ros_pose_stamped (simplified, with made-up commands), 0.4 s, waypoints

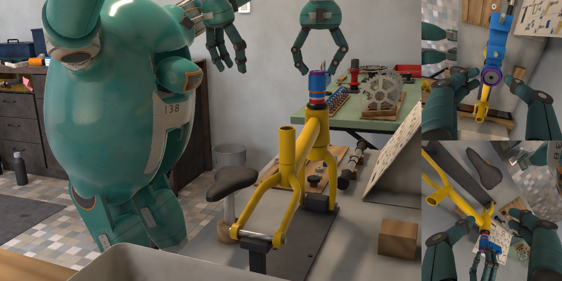R 322 -52 391, 16 21 -96, -81 58 -1, 58, tips 0 -38 145, 12 37 147, -12 37 147. L 472 84 366, -3 -1 -100, 98 19 -3, 42, tips 0 30 145, 12 -29 147, -12 -29 147. Base. Camera 743 -920 522, -47 83 -30, 88 47 -6
right_pose: {position: {x: 0.3216, y: -0.0521, z: 0.3915}, orientation: {x: -0.452, y: 0.882, z: 0.059, w: 0.121}}
right_gripper: {position: 0.0582}
right_thumb: {thumb_x: 0.0000, thumb_y: -0.0380, thumb_z: 0.1454}
right_index: {index_x: 0.0115, index_y: 0.0374, index_z: 0.1469}
right_middle: {middle_x: -0.0115, middle_y: 0.0371, middle_z: 0.1467}
left_pose: {position: {x: 0.4717, y: 0.0839, z: 0.3656}, orientation: {x: -0.637, y: -0.771, z: 0.014, w: 0.010}}
left_gripper: {position: 0.0424}
left_thumb: {thumb_x: 0.0000, thumb_y: 0.0304, thumb_z: 0.1454}
left_index: {index_x: 0.0115, index_y: -0.0293, index_z: 0.1468}
left_middle: {middle_x: -0.0115, middle_y: -0.0290, middle_z: 0.1466}
base: {forward: 0.0000, left: 0.0000, turn_left: 0.000}

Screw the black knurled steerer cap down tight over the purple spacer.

right_pose: {position: {x: 0.3209, y: -0.0517, z: 0.3921}, orientation: {x: -0.452, y: 0.882, z: 0.061, w: 0.121}}
right_gripper: {position: 0.0576}
right_thumb: {thumb_x: 0.0000, thumb_y: -0.0374, thumb_z: 0.1454}
right_index: {index_x: 0.0115, index_y: 0.0374, index_z: 0.1470}
right_middle: {middle_x: -0.0115, middle_y: 0.0375, middle_z: 0.1468}
left_pose: {position: {x: 0.4408, y: 0.1292, z: 0.4087}, orientation: {x: -0.637, y: -0.771, z: 0.013, w: 0.009}}
left_gripper: {position: 0.0399}
left_thumb: {thumb_x: 0.0000, thumb_y: 0.0294, thumb_z: 0.1454}
left_index: {index_x: 0.0115, index_y: -0.0283, index_z: 0.1468}
left_middle: {middle_x: -0.0115, middle_y: -0.0281, middle_z: 0.1466}
base: {forward: 0.0001, left: 0.0002, turn_left: 0.000}
